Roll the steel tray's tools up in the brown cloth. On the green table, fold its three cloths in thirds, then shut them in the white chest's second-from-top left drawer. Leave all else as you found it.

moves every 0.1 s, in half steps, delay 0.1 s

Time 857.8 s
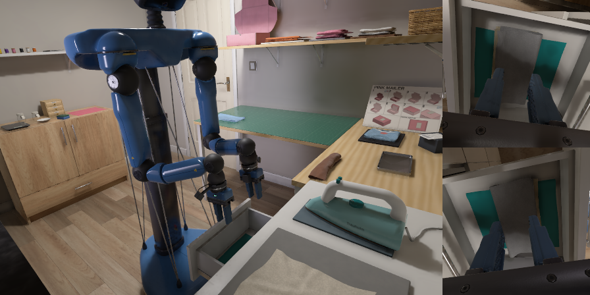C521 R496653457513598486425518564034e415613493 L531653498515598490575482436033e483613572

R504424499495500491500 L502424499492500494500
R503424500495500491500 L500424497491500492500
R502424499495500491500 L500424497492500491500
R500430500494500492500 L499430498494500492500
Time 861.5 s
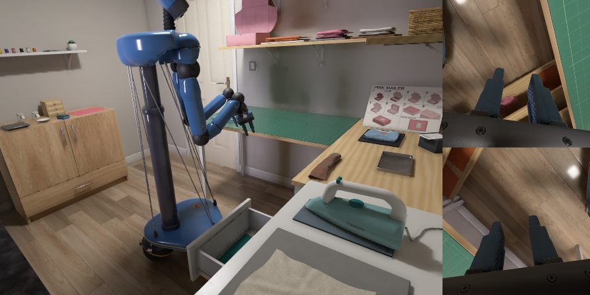C521 R540626633530595507408531476034e467613588 L527626684530595508592469524033e442613687

B514525531
B519535544
B523543555
B526550563
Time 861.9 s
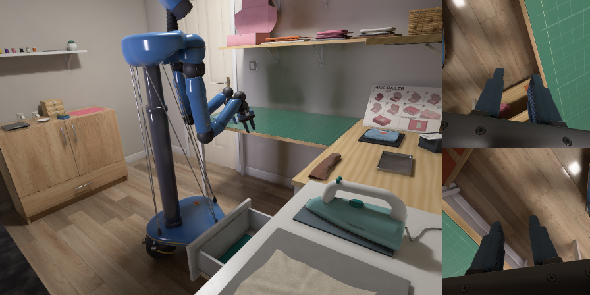C521 R542626652529595511410531468034e474613603 L525626702529595511590469532033e440613698

B528554568
B529556572
B529556573
B528555572
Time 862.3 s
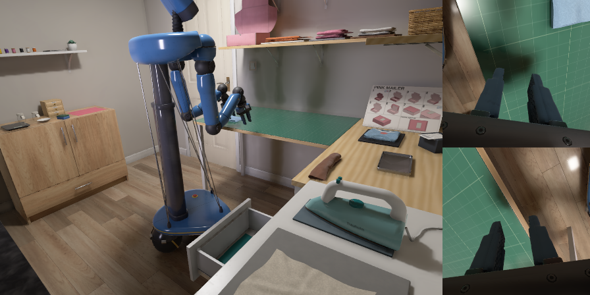C521 R540627702526595516419531450034e483613639 L513626747526595516581469550033e431613725

B526552568
B524547562
B522540553
B518532543
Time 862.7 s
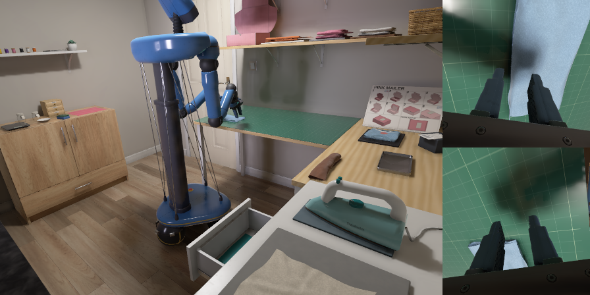C521 R525626755522595521432530433034e484613683 L488627793522595522567469567033e412613754

B513523530
B507513517
hold
hold
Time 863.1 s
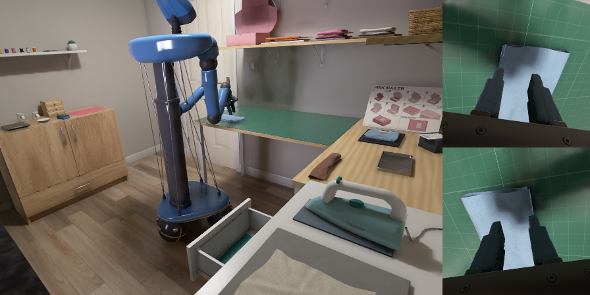C521 R517627772520595523438530428034e483613694 L478627807520595523562469572033e406613760

hold
hold
hold
hold
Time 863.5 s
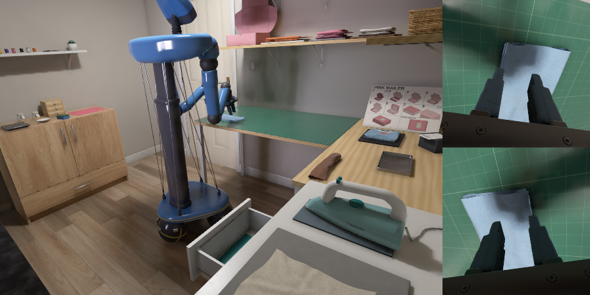C521 R518626770520595523438531428034e483613693 L478626805520595524562469572033e406613760

hold
hold
hold
hold
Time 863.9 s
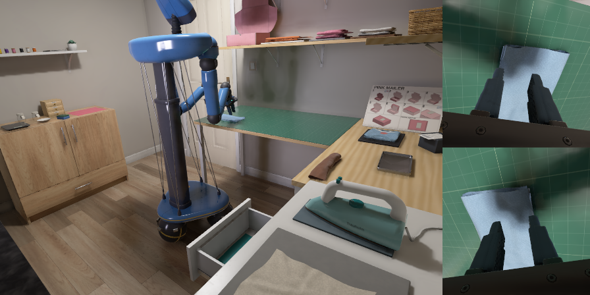C521 R517626771520595523438531428034e483613694 L478626806520595524562469572033e406613760

R505534503488500510500 L509534498488500510500
R511562504479498518500 L517562496479500518500
R511544504485500513500 L514546498485500513500
R504514502
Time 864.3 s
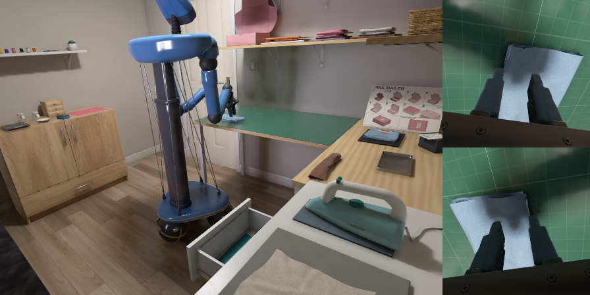C521 R519633772513598516437520425034e484612697 L480633805513598516564479574033e410612762

hold
hold
R499498498
hold
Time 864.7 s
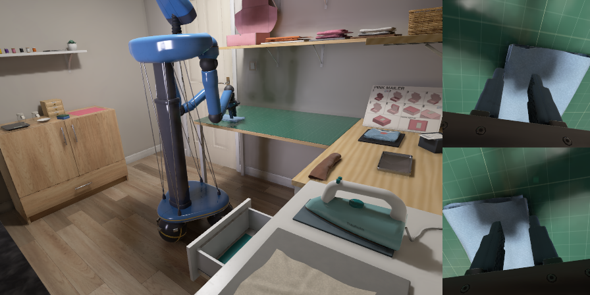C521 R519635772511598513436518425034e485612697 L480635805511598514564482575033e411612762

hold
R503500503 L500500503
R501500502 L498500501
hold
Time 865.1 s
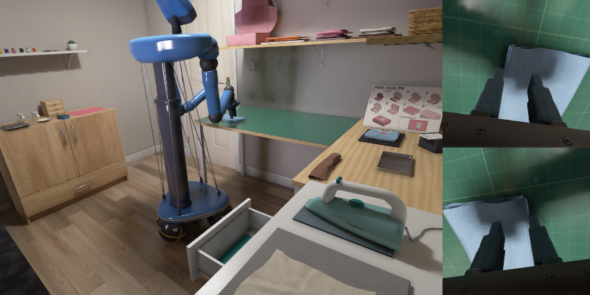C521 R520635772511598513436518425034e485612698 L480635805511598514564482575033e411612762

hold
R499510498498500501500 L499510498498500501500
R499522496498500501497 L497522500
R499526493498500501500 L497526500498500501500
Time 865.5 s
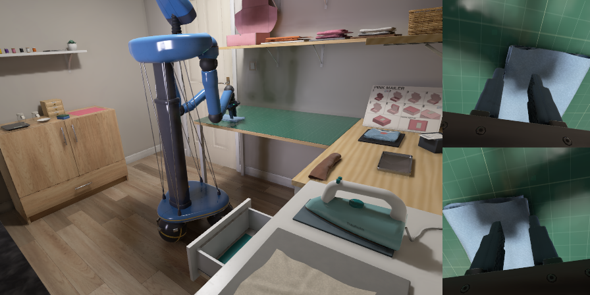C521 R519636772511599513436517425034e485612697 L480636805511599513564483575033e410612762

R498524494 L497524500498500501500
R497520497498500501497 L497518500
R500514500 L499514498
R500510500 L500512500
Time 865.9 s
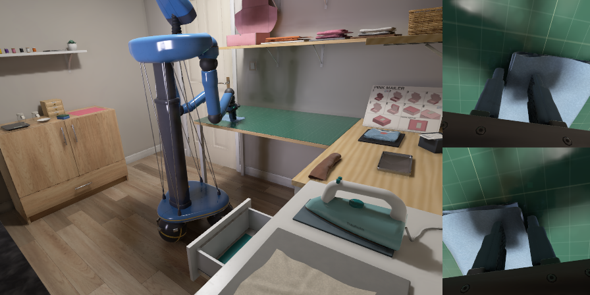C521 R519641771510599512436516425031e484612695 L480641805510599512564484575033e409612761

R500510500 L500510500
L500506500
hold
hold
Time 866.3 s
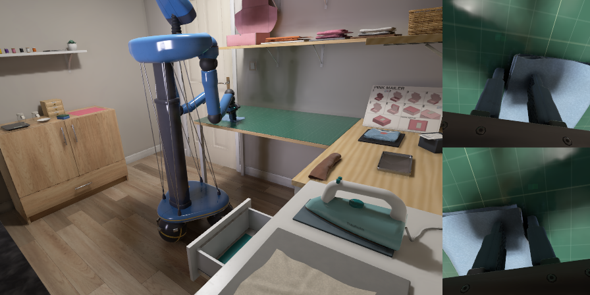C521 R519643771510599512436515425031e484612695 L479643805510599512564484575033e408612761

R501504502503500497497 L500506500502500499494
R503504503506498495492 L501506502505500496490
R504506505506498495500 L501506502506500495500
R505506506506500495487 L504506505508500494492
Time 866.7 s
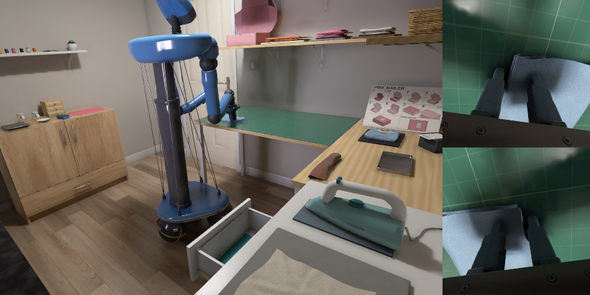C521 R519643771512598514436518425031e484613694 L479643805511598513564483575026e407612761

R506506508508500494500 L504506505506500495500
R506506508508500494495 L505506506506500495495
R508506509508500494500 L505506506508500494500
R508506506506500495500 L504506505506500495500
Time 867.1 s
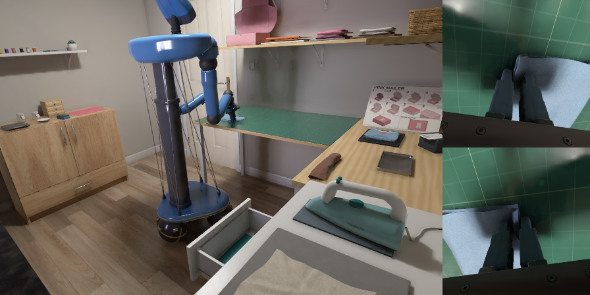C521 R519643771515597518437524426015e482613691 L479643805515597518563476574015e405613759

L505506506505500496500
hold
hold
R508506509
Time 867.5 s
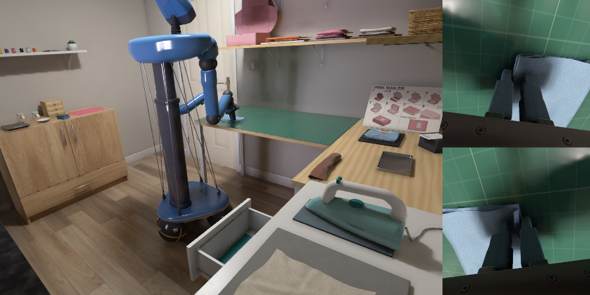C521 R519643771517596520438526426016e482613690 L479643805518596521563473573015e403613758

R509506511 L505506506
R508504509 L505504506
R508504506
R507504505
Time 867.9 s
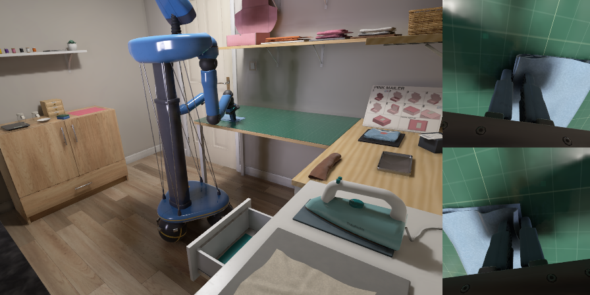C521 R520643772517596520438526426015e482613691 L480643805518596521563473573015e403613758

hold
hold
R504504505502500499493 L503504503500500500493
R503504503502500499493 L503504503500500500493
R503504503502500499492 L503504503500500500493
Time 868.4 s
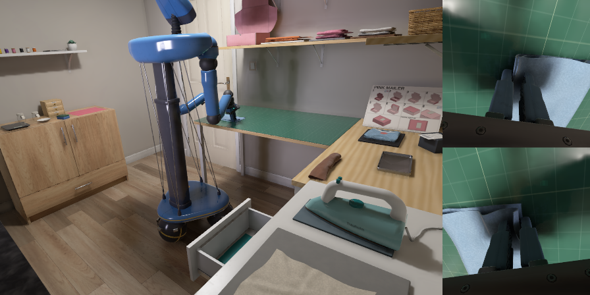C521 R520643773517596520438527427015e482613691 L480643806518596521563473573014e403613758

hold
R501502502500500500495
L501502502500500500495
hold
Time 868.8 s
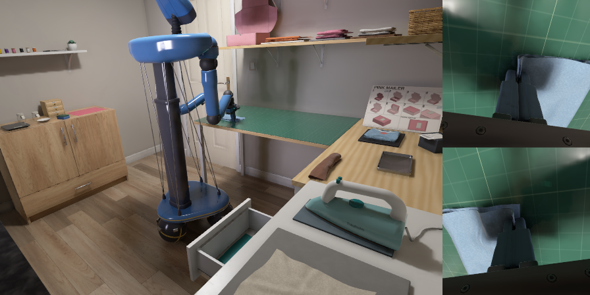C521 R521643773518596521438527427002e482613691 L480643806518596521563473573003e403613758

hold
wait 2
R501498502 L501498502
R501496502 L501494502
R501494502 L500494500
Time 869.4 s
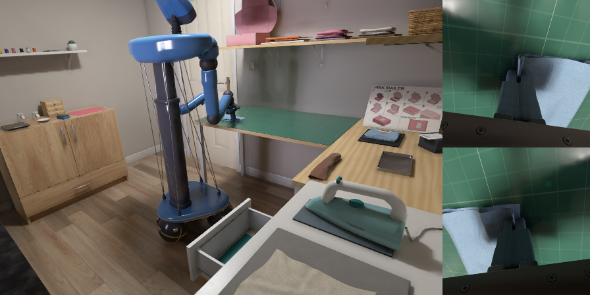C521 R521643773518596521438527427002e482613691 L480643806518596521563473573003e403613758

R500494500 L500494500
hold
hold
hold
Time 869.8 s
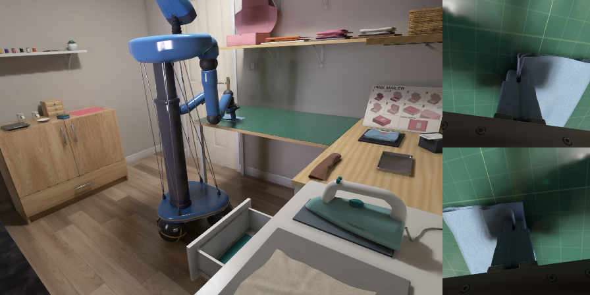C521 R521642773518596521438527427002e482613691 L480642806518596521563473573003e404613758

hold
L499500498
R499498498
hold
L499498498
hold
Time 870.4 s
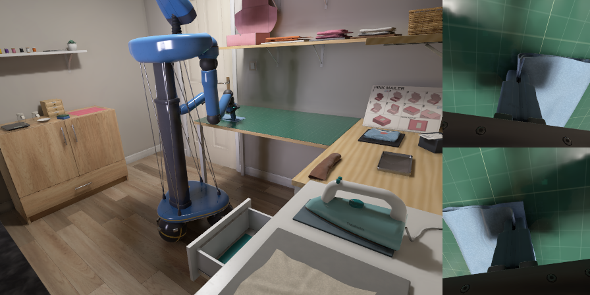C521 R521642773518596521438527427002e482613691 L480642806518596521563473573003e403613758

hold
R497498497491500508500
R495496494483500514510
R497496497486500512500
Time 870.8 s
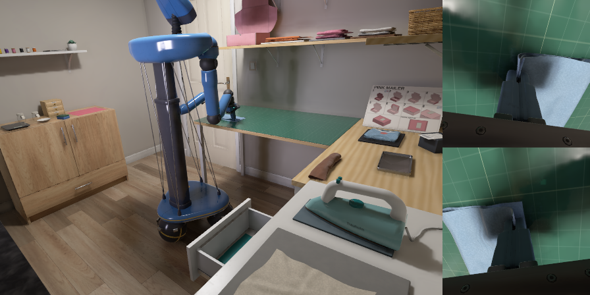C521 R520641772516597518437524426002e483613693 L480642806518596521563473573003e403613758

R499500498492500506521
hold
R497500497497500503518
R499500498495500504500
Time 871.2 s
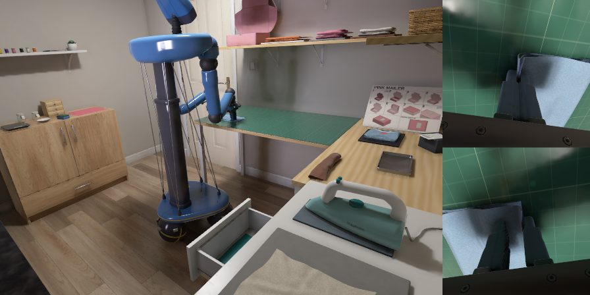C521 R520641772510599511436515425029e485612697 L480642806518596521563473573003e403613758

R500500500
R500498500498500501500
hold
hold
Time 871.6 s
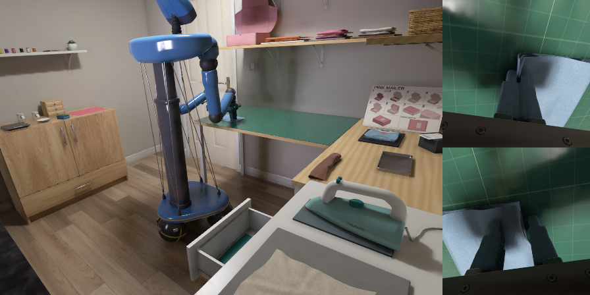C521 R520641772508599509436512424034e486612698 L480642806518596521563473573003e403613758

hold
R503504500
R504510502502500499500
R504512502
